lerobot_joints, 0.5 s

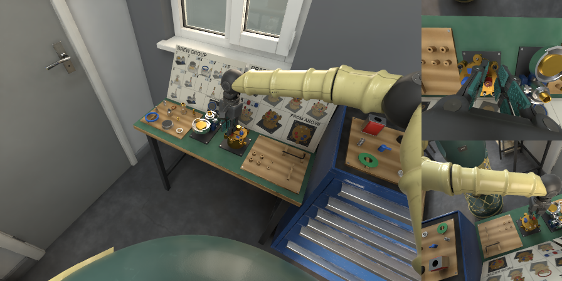R joints 99 -1 68 80 103 70 -84, 719 262 853, 0 0 -100, 31 95 1, 23. Torso joints 625. Camera 120 37 1472, 60 31 -74, 46 -89 0
{"j1.pos": 98.8, "j2.pos": -1.3, "j3.pos": 68.2, "j4.pos": 80.2, "j5.pos": 103.0, "j6.pos": 69.9, "j7.pos": -84.2, "grip.pos": 20, "t1.pos": 625.3}

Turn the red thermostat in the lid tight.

{"j1.pos": 99.8, "j2.pos": -3.1, "j3.pos": 66.4, "j4.pos": 78.0, "j5.pos": 105.7, "j6.pos": 68.9, "j7.pos": -56.3, "grip.pos": 9, "t1.pos": 625.7}
